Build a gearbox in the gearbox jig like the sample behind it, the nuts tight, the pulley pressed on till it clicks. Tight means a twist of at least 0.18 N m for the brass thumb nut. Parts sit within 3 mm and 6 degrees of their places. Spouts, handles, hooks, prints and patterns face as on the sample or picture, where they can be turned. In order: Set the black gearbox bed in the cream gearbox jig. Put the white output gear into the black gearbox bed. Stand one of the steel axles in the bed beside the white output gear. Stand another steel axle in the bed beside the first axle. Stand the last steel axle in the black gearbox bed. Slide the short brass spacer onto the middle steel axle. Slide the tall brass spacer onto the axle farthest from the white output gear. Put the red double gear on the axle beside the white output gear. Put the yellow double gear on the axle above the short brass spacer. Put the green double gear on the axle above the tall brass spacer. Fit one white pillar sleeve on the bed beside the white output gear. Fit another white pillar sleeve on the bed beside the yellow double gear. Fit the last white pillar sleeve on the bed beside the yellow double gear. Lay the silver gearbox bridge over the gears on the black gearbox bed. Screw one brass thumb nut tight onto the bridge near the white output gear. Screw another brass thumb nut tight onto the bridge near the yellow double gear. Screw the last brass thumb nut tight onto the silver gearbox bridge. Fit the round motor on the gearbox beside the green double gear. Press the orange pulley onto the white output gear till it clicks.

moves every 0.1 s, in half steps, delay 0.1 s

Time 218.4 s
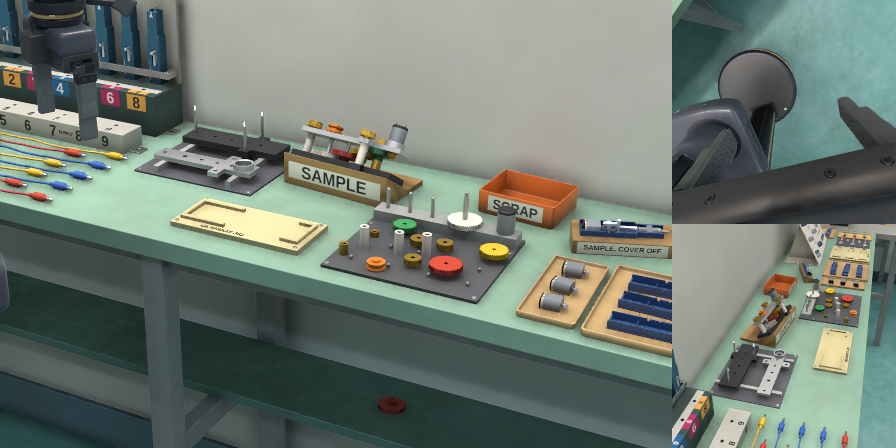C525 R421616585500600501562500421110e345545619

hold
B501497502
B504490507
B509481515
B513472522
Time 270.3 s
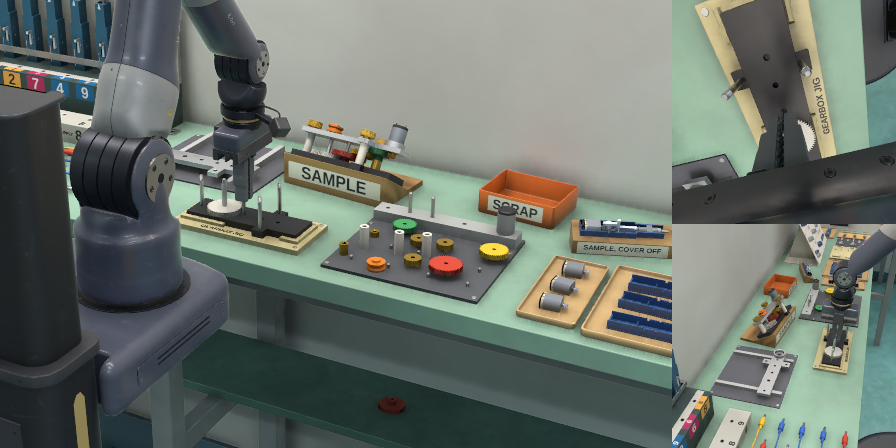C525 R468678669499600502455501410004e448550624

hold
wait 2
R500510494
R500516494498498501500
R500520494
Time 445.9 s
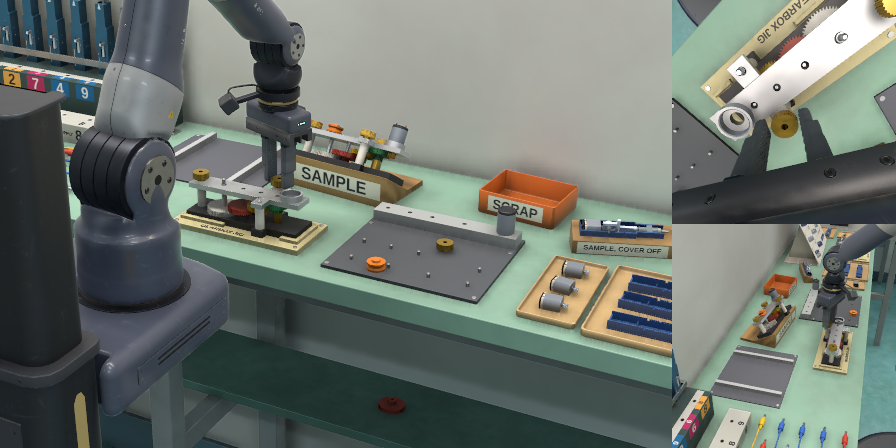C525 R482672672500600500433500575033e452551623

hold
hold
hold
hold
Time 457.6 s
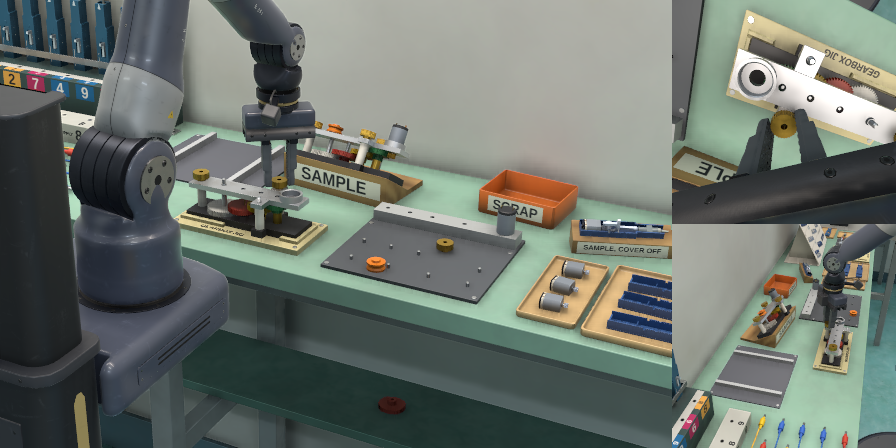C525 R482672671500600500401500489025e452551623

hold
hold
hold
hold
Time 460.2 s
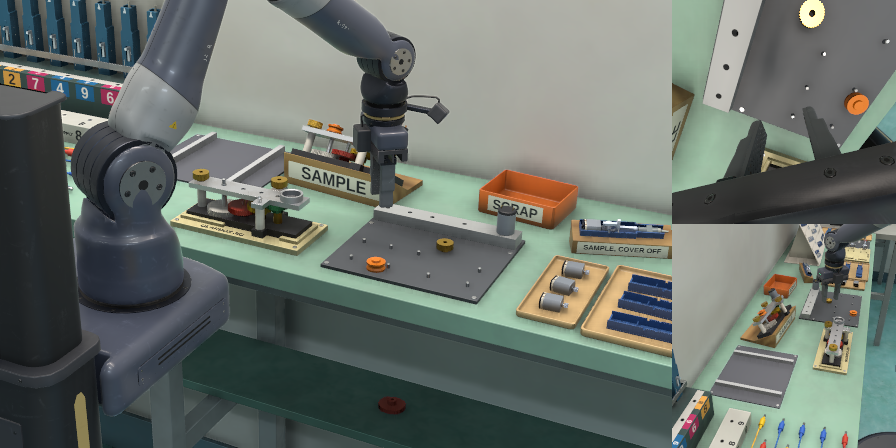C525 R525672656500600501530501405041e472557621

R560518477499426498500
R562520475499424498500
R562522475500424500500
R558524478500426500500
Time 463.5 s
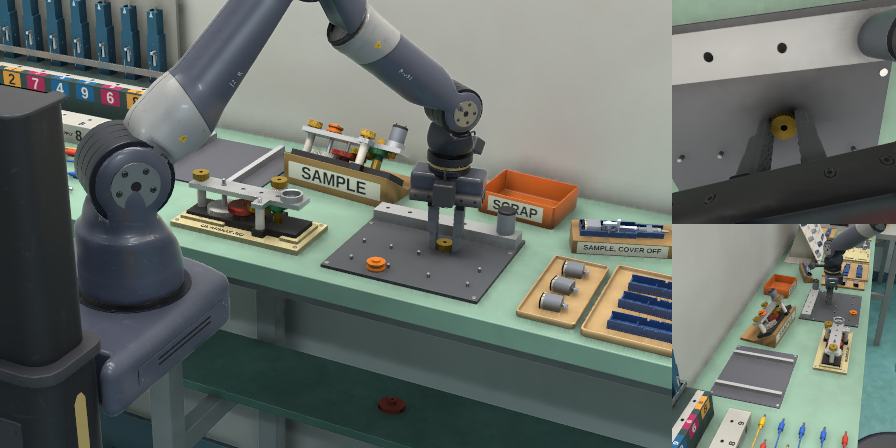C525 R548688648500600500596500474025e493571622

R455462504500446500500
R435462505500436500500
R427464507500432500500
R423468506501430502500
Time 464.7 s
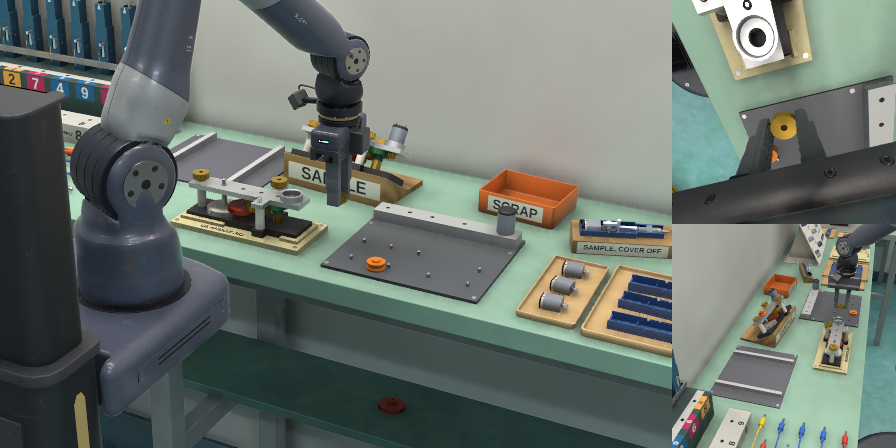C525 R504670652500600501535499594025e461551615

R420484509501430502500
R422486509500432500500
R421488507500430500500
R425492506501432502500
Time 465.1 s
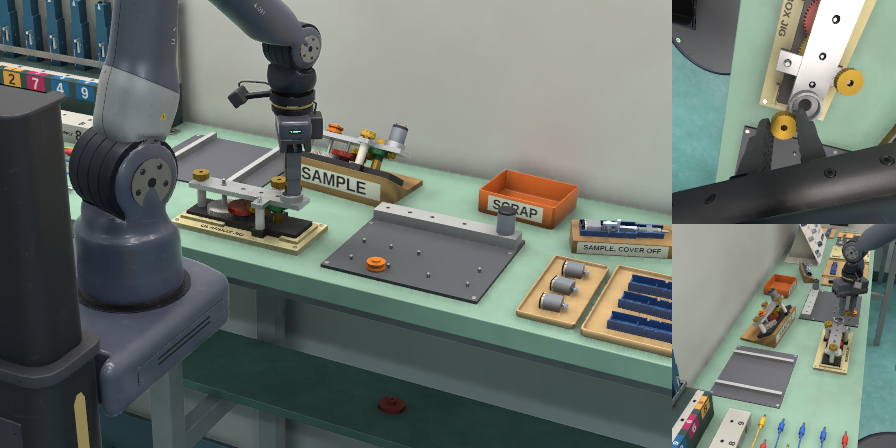C525 R486667654500600500483500598025e449547611

R436496507501442502500
R450502505501456502500
R469506502501476502500
R486506502
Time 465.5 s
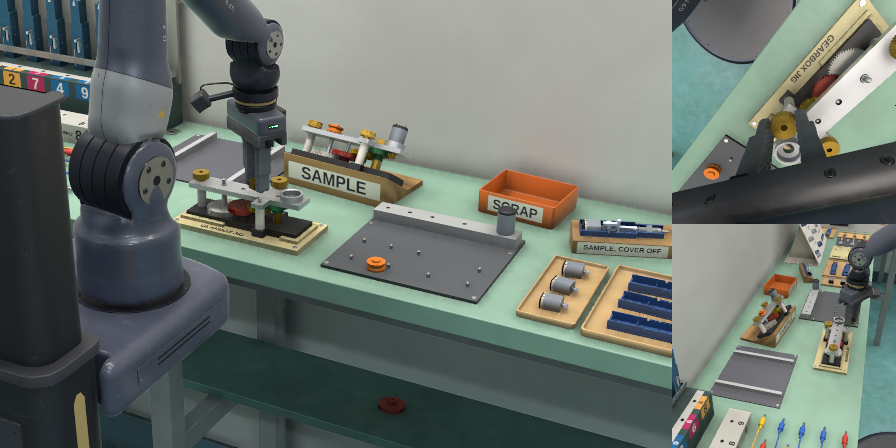C525 R473667655499600500446499584025e443546607

R496504501500500500500
R500502500
hold
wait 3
R504500501
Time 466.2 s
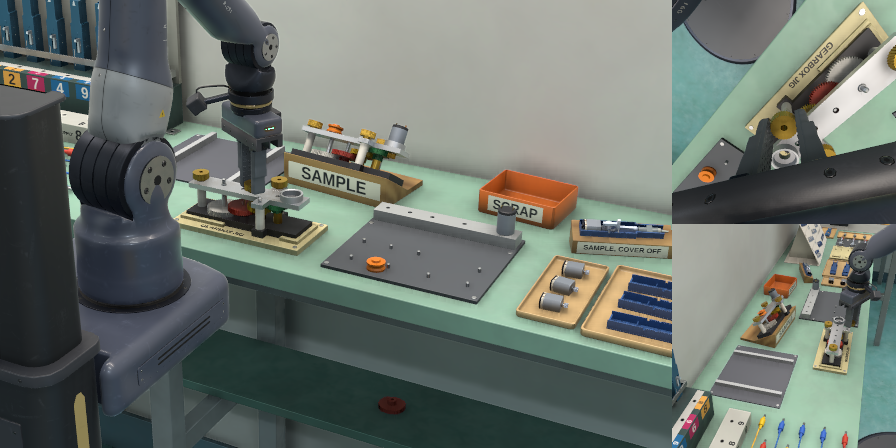C525 R472668655499600500445499584025e443546608

R507502504
R510502506
R509504504
R507506504
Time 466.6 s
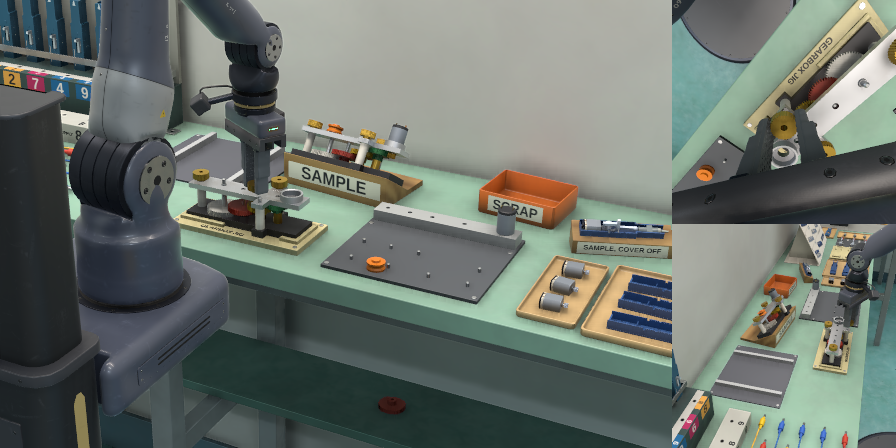C525 R474668656499600500446499584025e444546609

R507508504
R505508503
R502506499
R499506498
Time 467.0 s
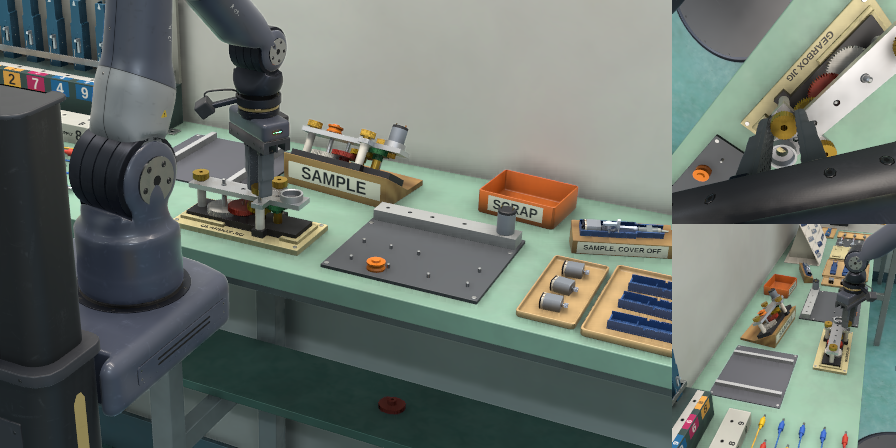C525 R475670657499600500446499584025e445547611

R499506498
R500508500
R500508500
R500506500
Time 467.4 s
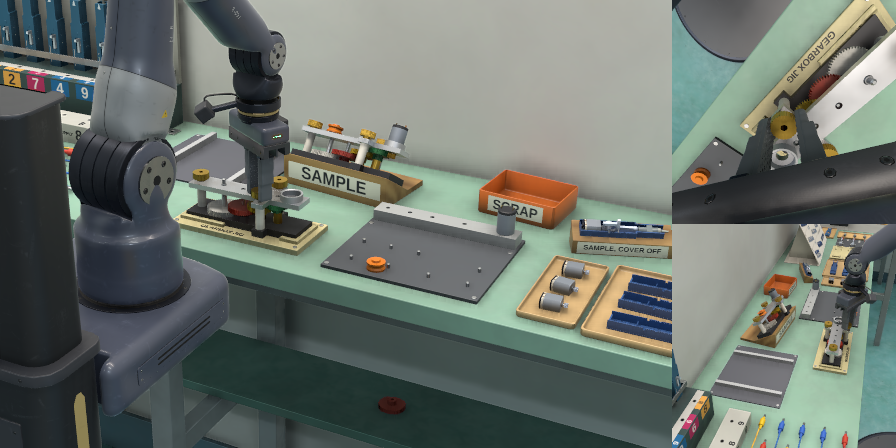C525 R475672657499600500446499584025e446547612

hold
hold
R499500498500544500500
R499500498500590500500
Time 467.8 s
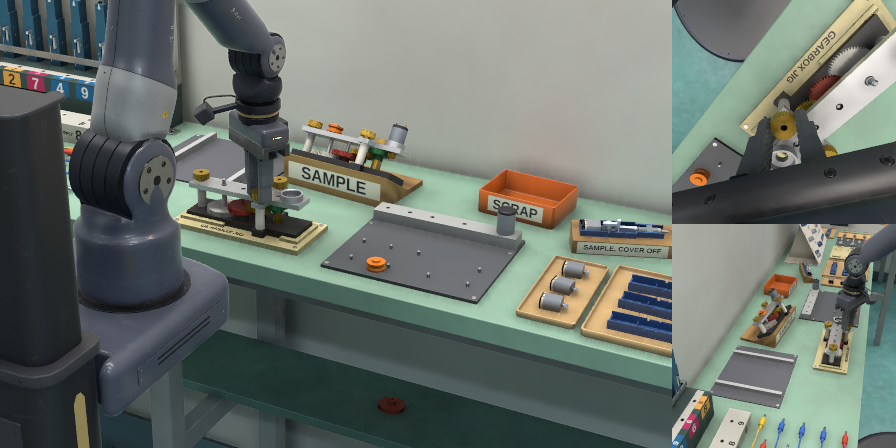C525 R475672657500600501449499586025e447547613

R499500498500604500500
R500500500500606500500
R500500500501608502500
R500500500501608502500
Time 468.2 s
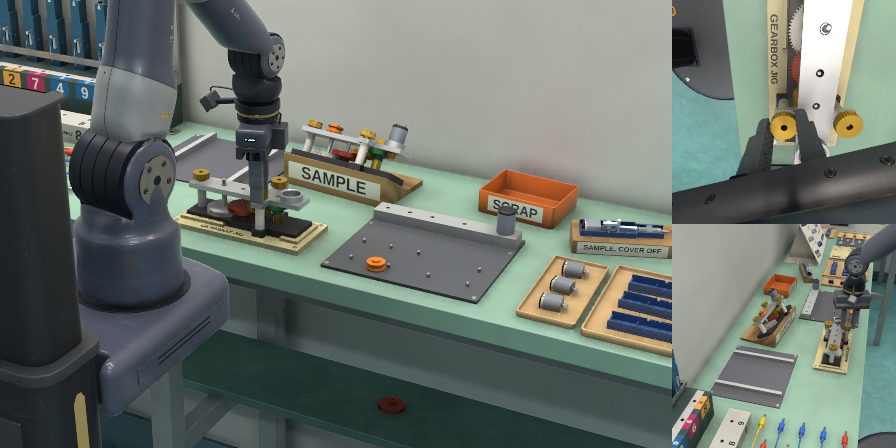C525 R475672657500600501524499597025e446547613

R499500498500608500500
R499500498500604500500
R499500498501608502500
R500500500501606502500
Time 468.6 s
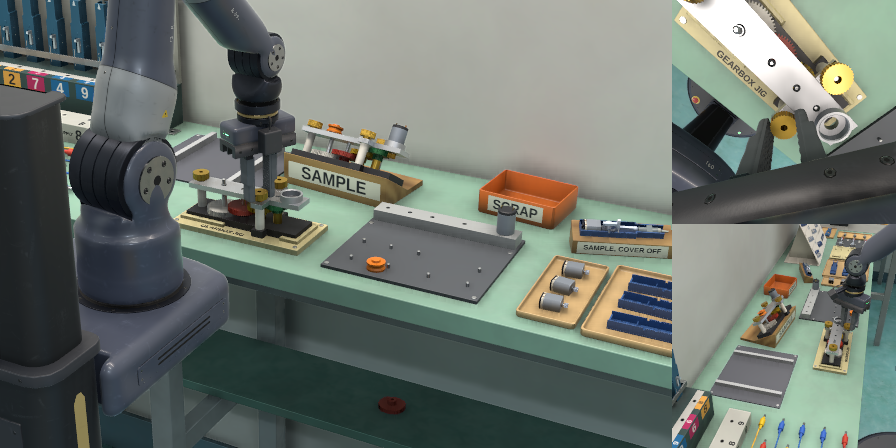C525 R475672657500600501587500550025e446547613

R500500500500606500500
R500500500500608500500
R500500500501606502500
R500498500500608500500
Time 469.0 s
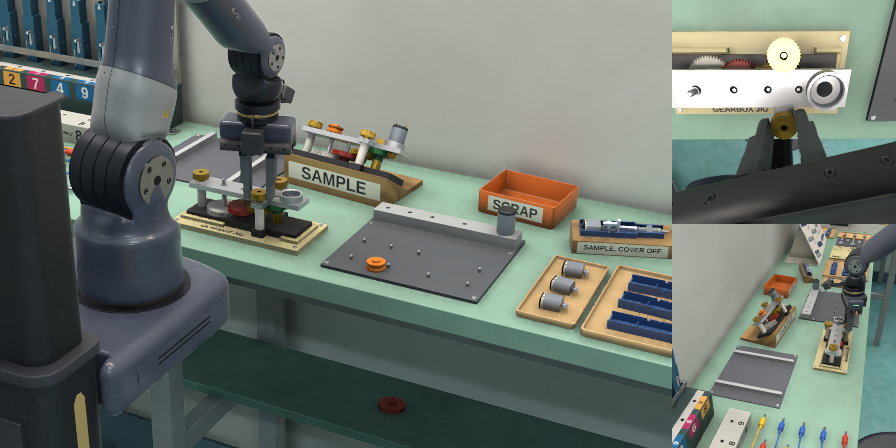C525 R475672657500600500596500473025e447547613

R500498500500608500500
R500498500500606500500
R500498500500606500500
R500498500500608500500
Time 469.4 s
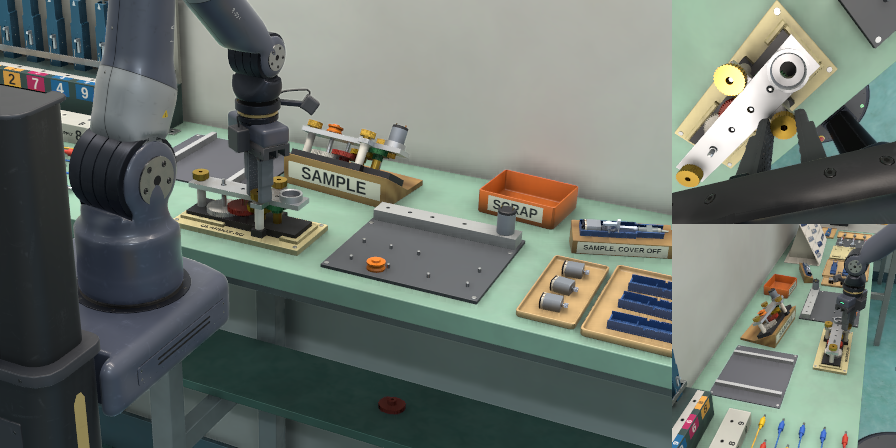C525 R475672657500600500547500412025e447547613

R500498500502606499500
R500498500502608499500
R500498500500608500500
R500498500500608500500
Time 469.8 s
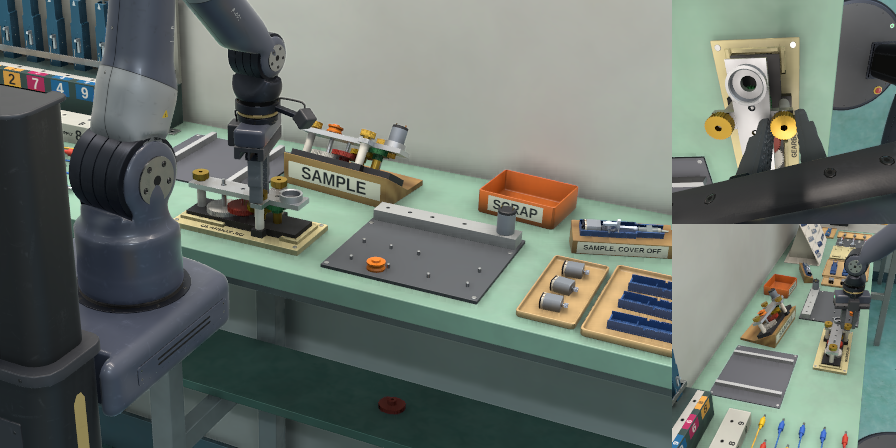C525 R475672657500600500470500405025e447547613

R500498500500606500500
R500498500500608500500
R502498499500608500500
R501498498500606500500
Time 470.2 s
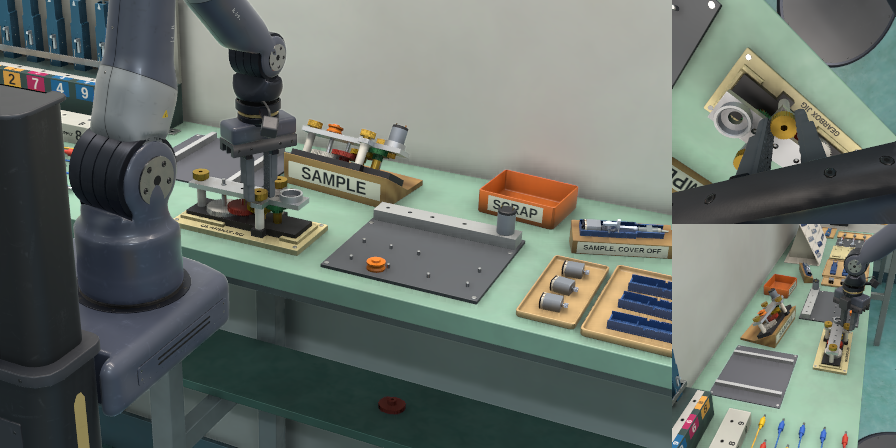C525 R475672657499600500411499455025e447547613

R499498498500608500500
R499498498500600500500
R500498500500562500500
hold
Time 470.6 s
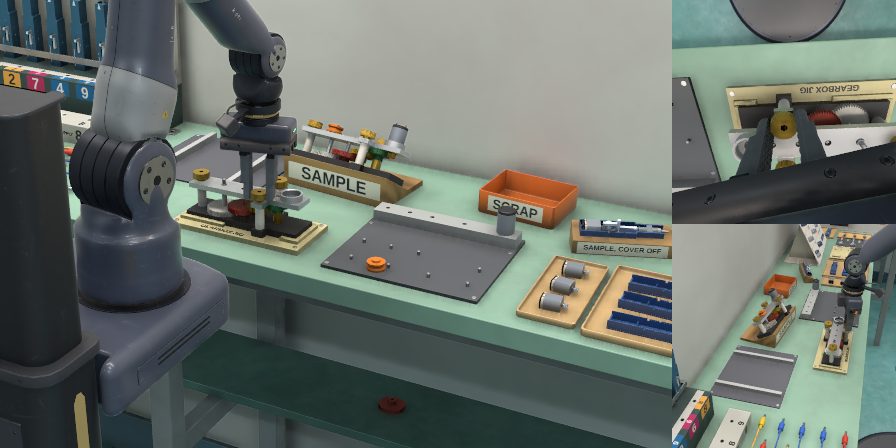C525 R475672657499600500404499527025e447547613

R500498500500504500500
hold
hold
R499498498500496500510
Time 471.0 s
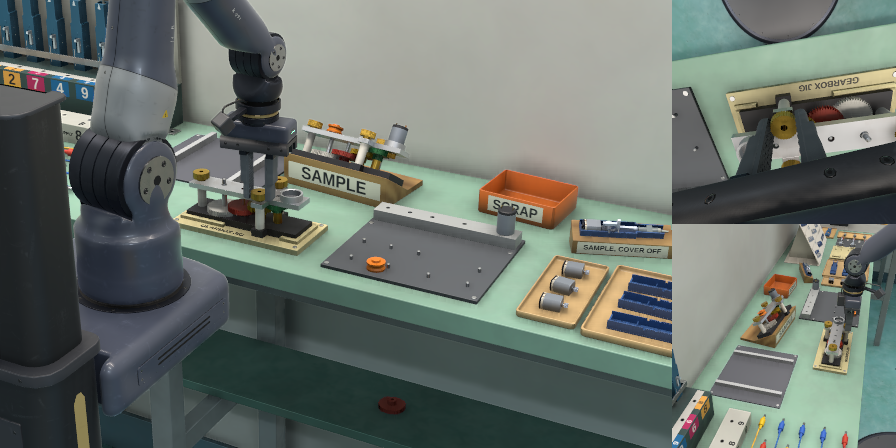C525 R475672657499600500405499532025e447547613

R499498498500486500508
R500498500500450500500
R502498499500414500500
R502498499500396500500
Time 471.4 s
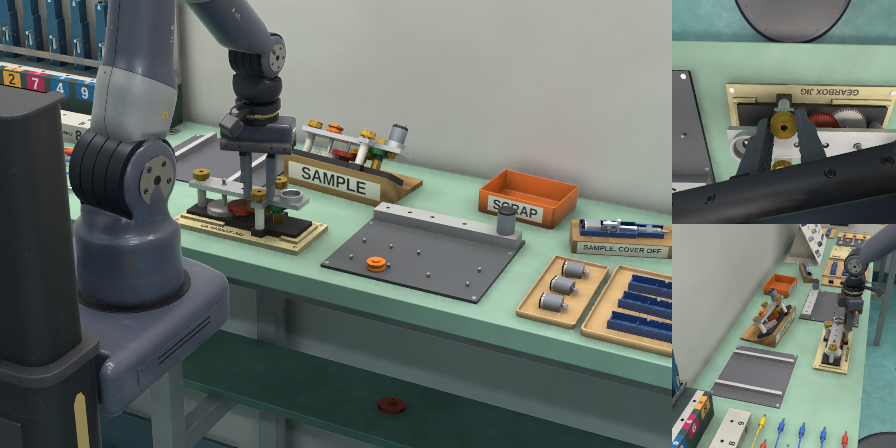C525 R475672657499600500400499506029e447547613

R499500498500394500500
R499500498500394500500
R499500498500392500500
R500500500501392502500
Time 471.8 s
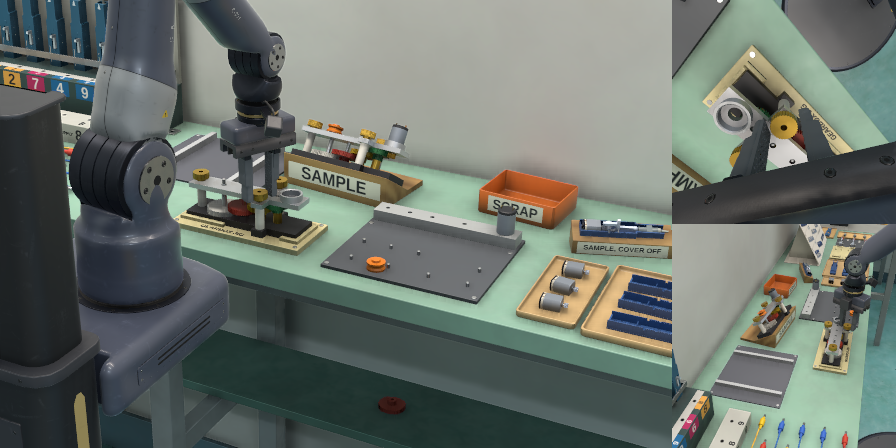C525 R475672657500600500426500433033e447547613

R500500500501392502500
R502500499500392500500
R501498498502392499500
R499498498500394500500
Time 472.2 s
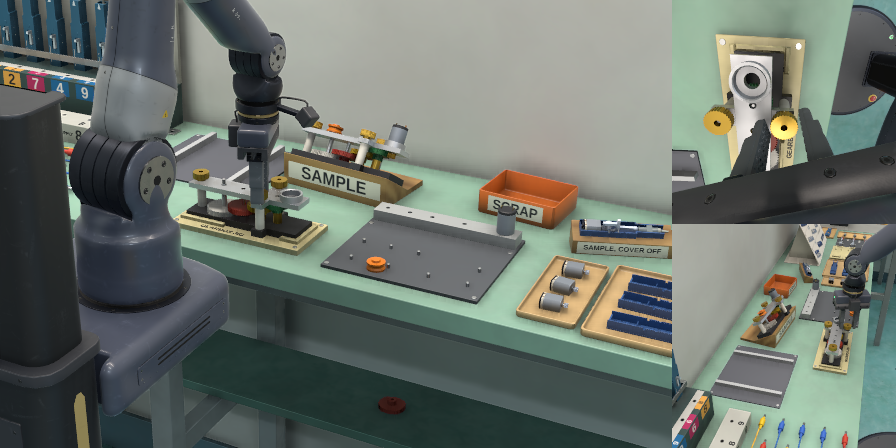C525 R475672657500600500498500400033e447547613

R499500498500394500500
R500500500500394500500
R500500500500392500500
R500500500500392500500
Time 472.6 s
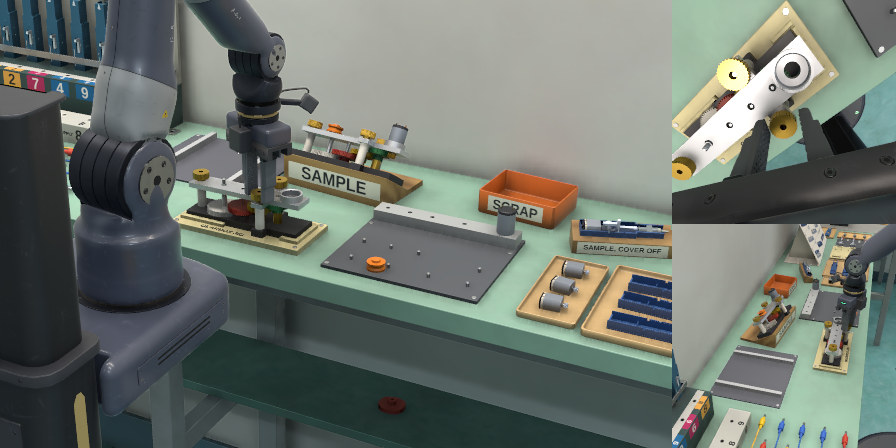C525 R475672657500600501571501430033e447547613

R502500499500394500500
R502498499500394500500
R499498498500394500500
R499500498500394500500
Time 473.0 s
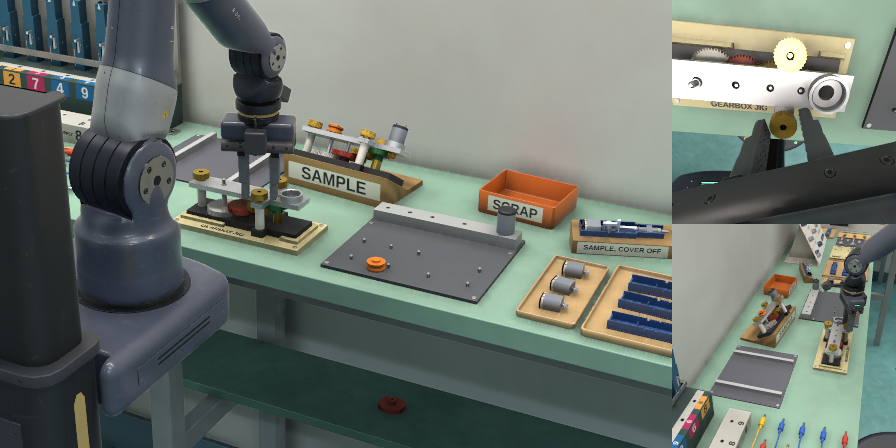C525 R475672657499600500600501501033e447547613

R500500500500390500500
R500500500500392500500
R499500498500392500500
R499500498500394500500
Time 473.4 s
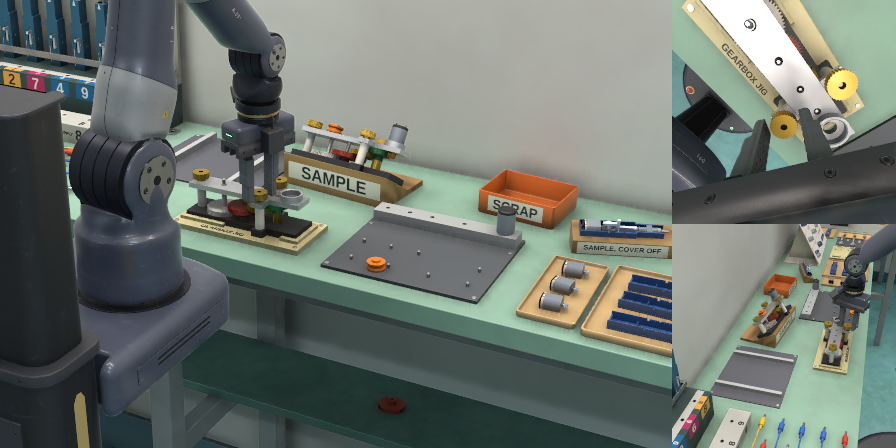C525 R475672657499600500568500574033e447547613

R502498499500392500500
R502498499500394500500
R500500500502392499500
R500500500502390499500
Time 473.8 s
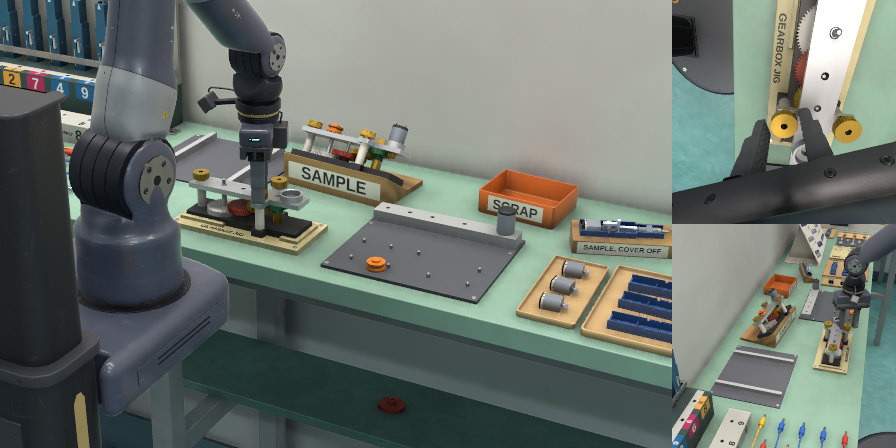C525 R475672657500600500494500600033e447547613

R499500498500400500500
R501500498500432500500
R500500500500466500500
R500498500500488500500
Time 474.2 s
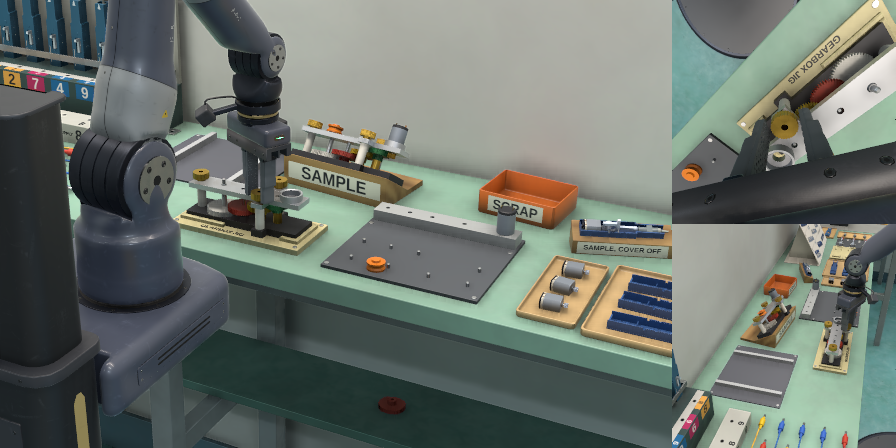C525 R475672657500600501437499578033e447547613

hold
hold
R501500498500500500467
hold
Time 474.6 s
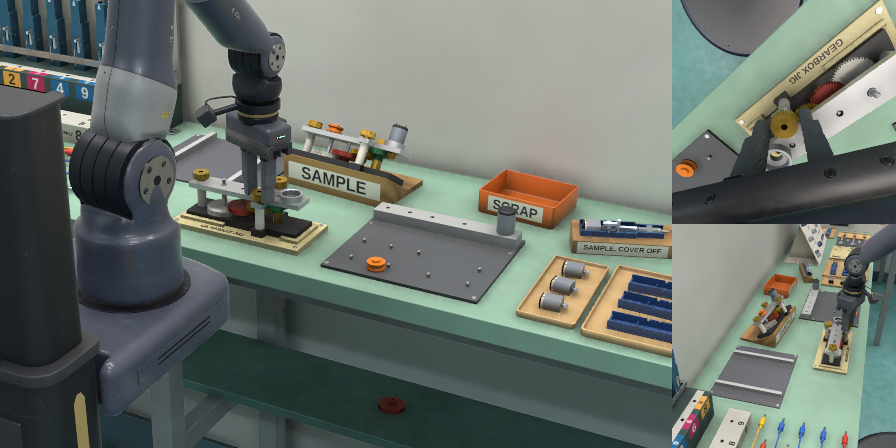C525 R475672657500600501435499576033e446547613

R500500500
hold
hold
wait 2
R500500500500546500500
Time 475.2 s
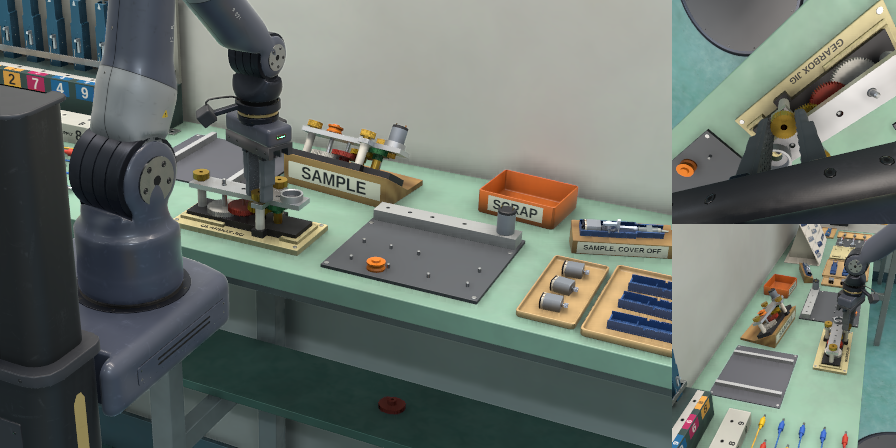C525 R475672657500600500435499576025e447547613

R500500500500592500500
R500500500500608500500
R499500498500610500500
R499500498500610500500
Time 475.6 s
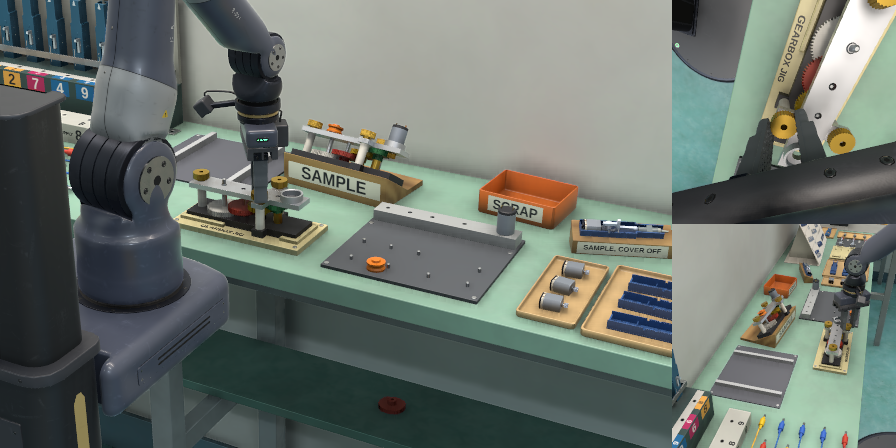C525 R475672657500600500493500600025e447547613

R499500498501610502500
R500500500501608502500
R500500500500610500500
R500500500500612500500
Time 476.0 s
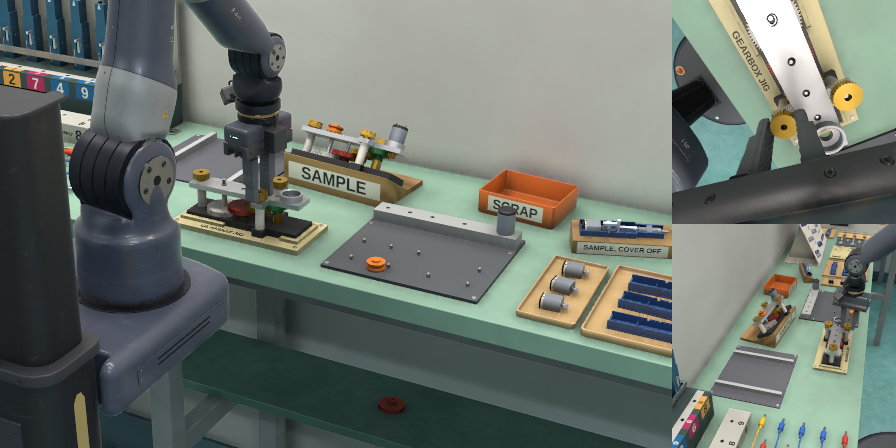C525 R475672657500600500568500574025e447547613

R500500500500610500500
R500500500500610500500
R500500500500608500500
R502500499500610500500
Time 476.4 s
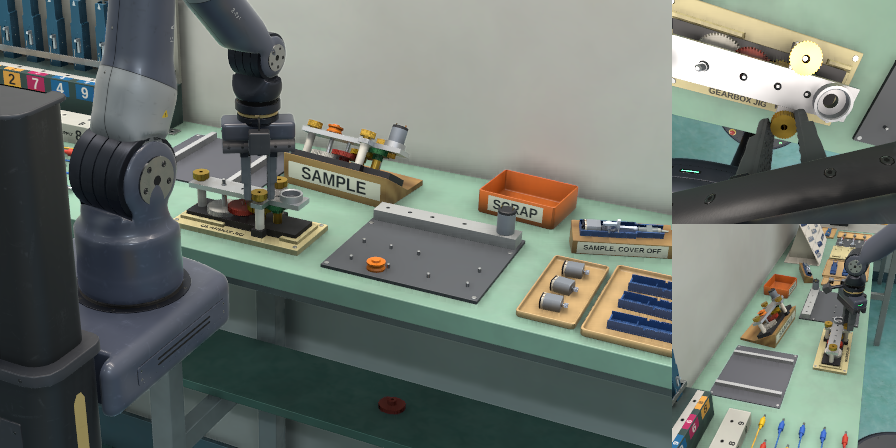C525 R475672657500600500600500499025e447547613

R502500499500608500500
R500498500500610500500
R499498498500608500500
R499498498500608500500
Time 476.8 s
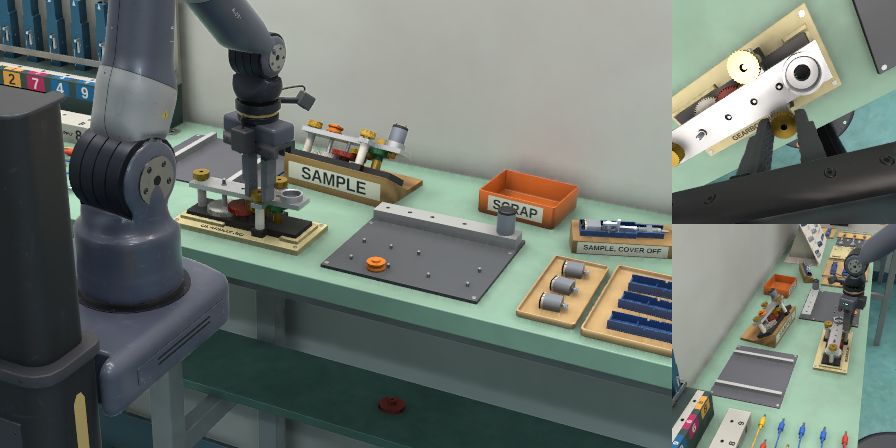C525 R475672657500600500569500427025e447547613

R500498500500610500500
R502498499500610500500
R502498499500612500500
R499498498500610500500
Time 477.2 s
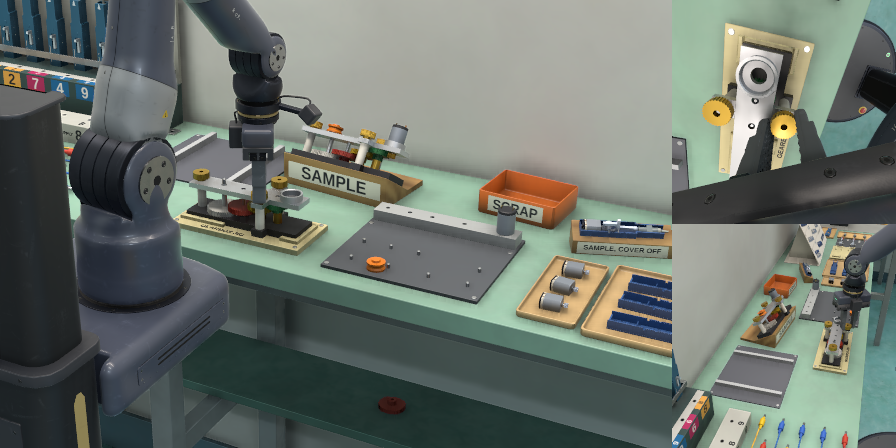C525 R475672657499600500493500400025e447547613

R499498498500606500500
R500498500500610500500
R500498500500610500500
R500498500500610500500
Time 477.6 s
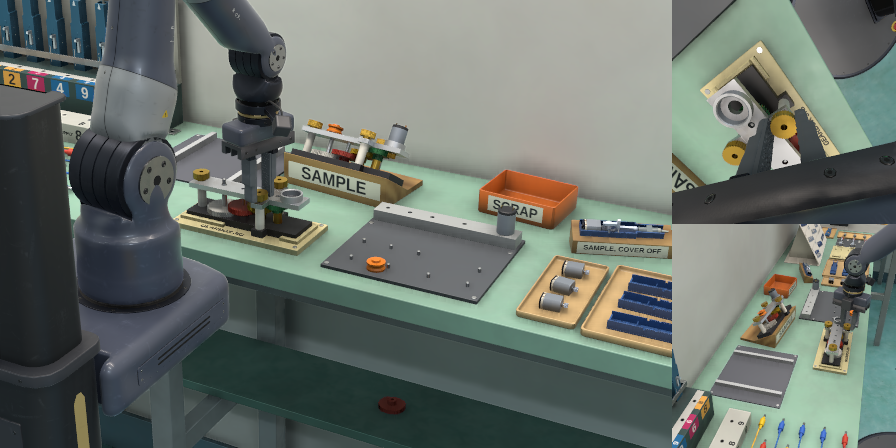C525 R475672657499600500423500437025e447547613

R499498498500610500500
R500498500500608500500
R500498500500600500500
R500498500500566500500
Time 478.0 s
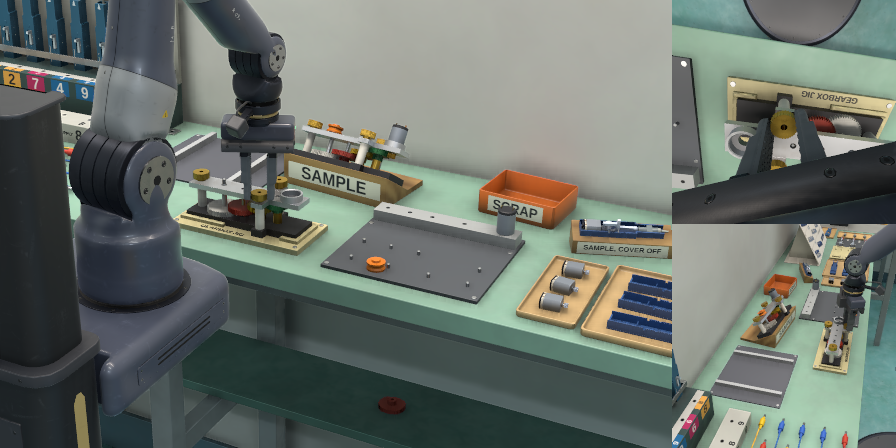C525 R475672657499600500401499513025e447547613

hold
hold
hold
R501498498500498500510
R501498498500488500508
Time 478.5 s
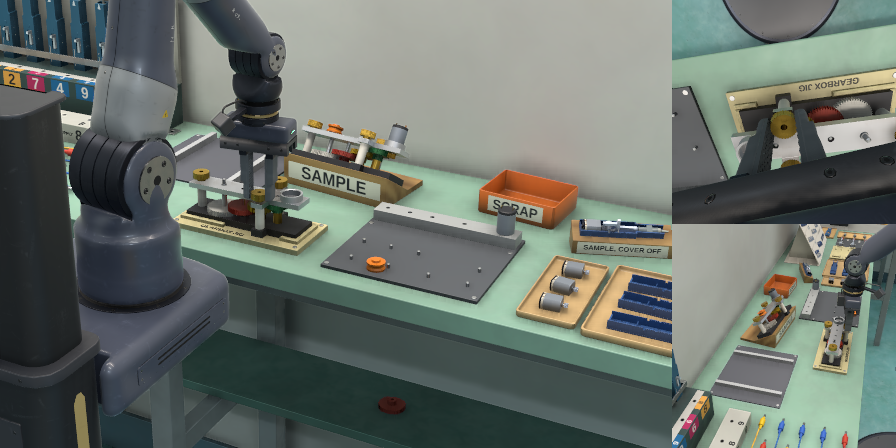C525 R475672657499600500405499531025e447547613

R499498498500450500500
R500500500500412500500
R500500500500396500500
R500500500500394500500
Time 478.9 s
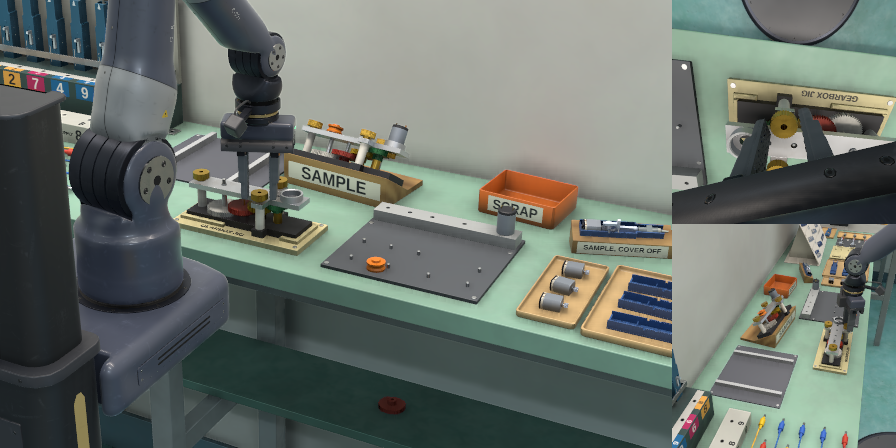C525 R475672657500600500400500495033e447547613

R499500498501392502500
R499500498501392502500
R502500499500394500500
R502498499502392499500
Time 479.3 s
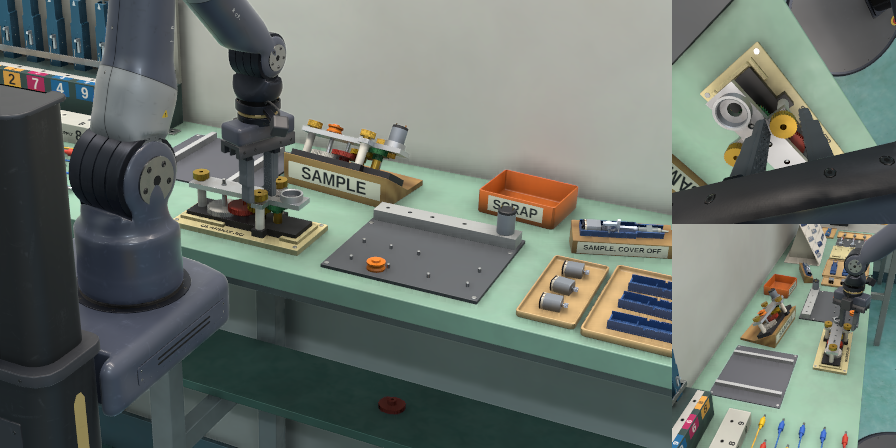C525 R475672657499600500433500426033e447547613

R500498500500392500500
R499500498500394500500
R500500500500394500500
R499500498500394500500
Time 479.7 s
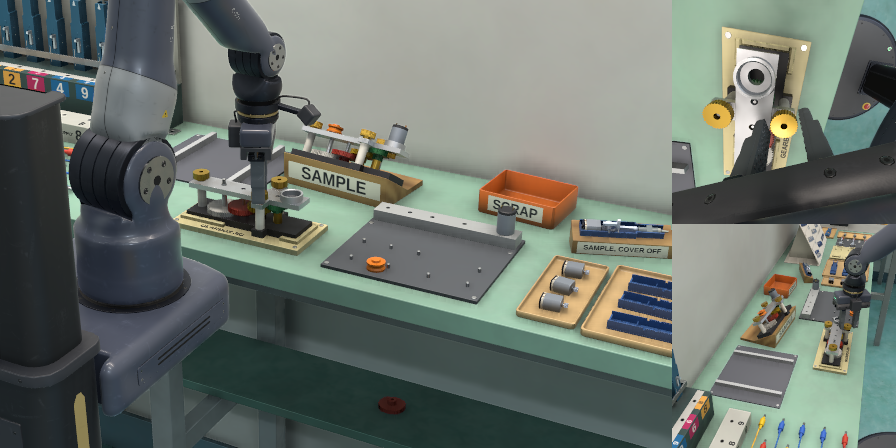C525 R475672657500600500508500400033e447547613

R499500498500392500500
R502500499500392500500
R502498499500392500500
R500498500500392500500
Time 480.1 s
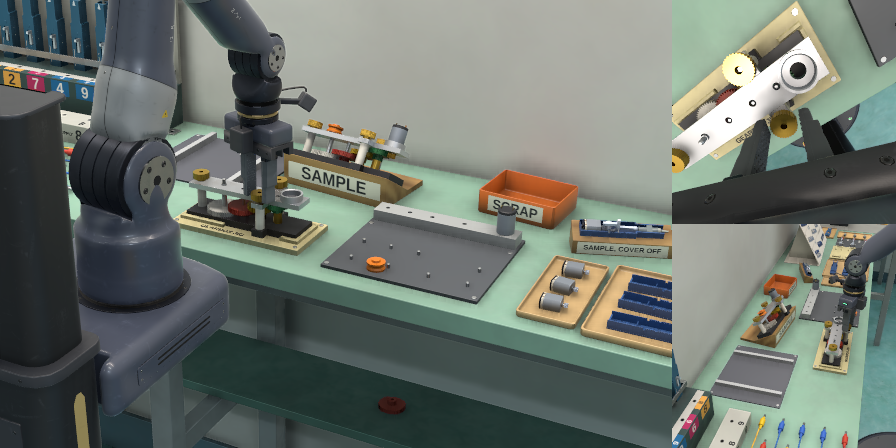C525 R475672657500600501577501437033e447547613

R499500498500394500500
R499500498500394500500
R500500500500392500500
R500500500500394500500
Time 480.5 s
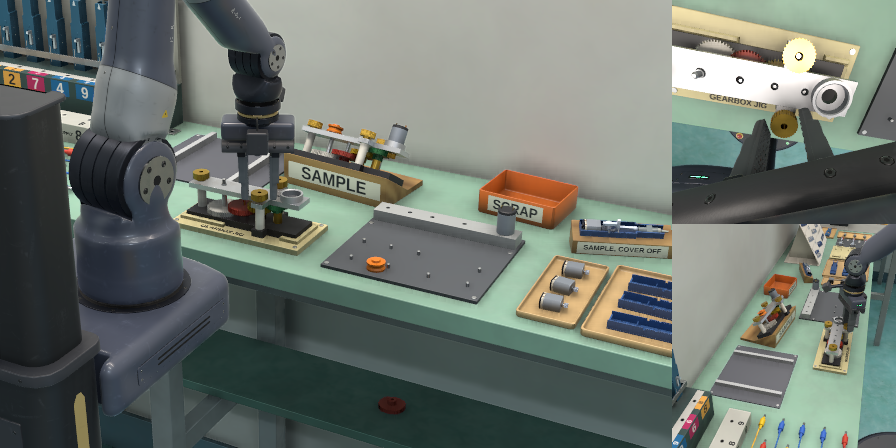C525 R475672657500600500599500512033e447547613

R502500499500392500500
R501498498500392500500
R499498498500392500500
R500500500500394500500
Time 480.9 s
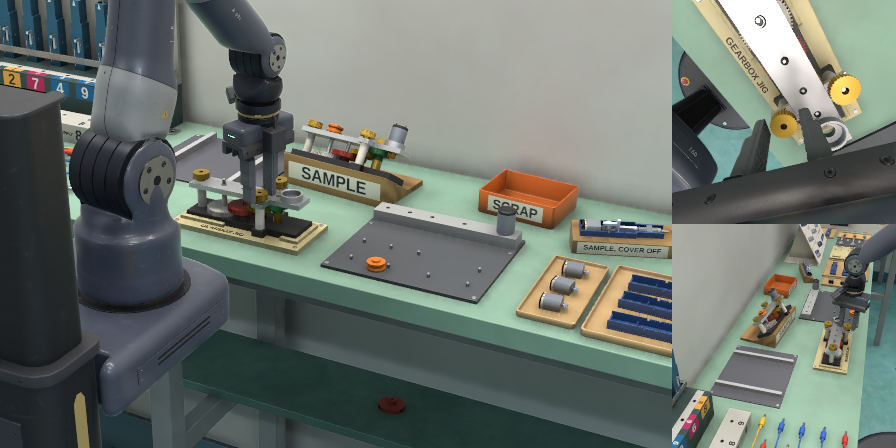C525 R475672657499600500560500580033e447547613

R500500500500392500500
R500500500500392500500
R499500498502394499500
R502500499502400499500
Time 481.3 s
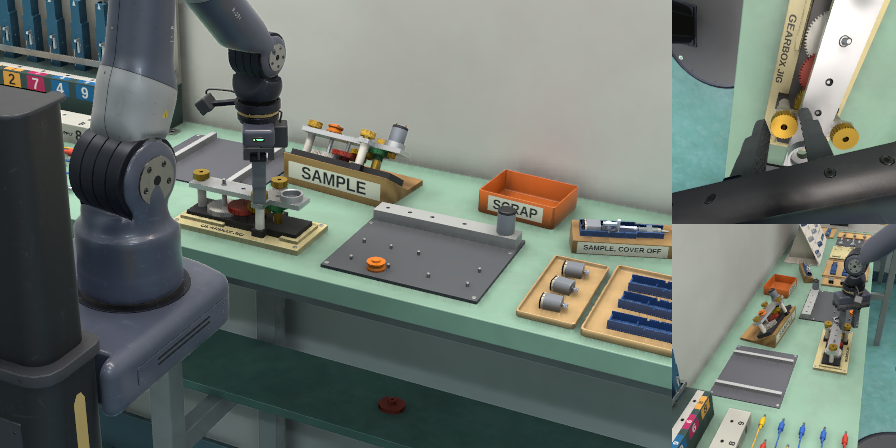C525 R475672657499600500483500599033e447547613

R502498499500432500500
R500498500500466500500
R499500498500488500500
hold
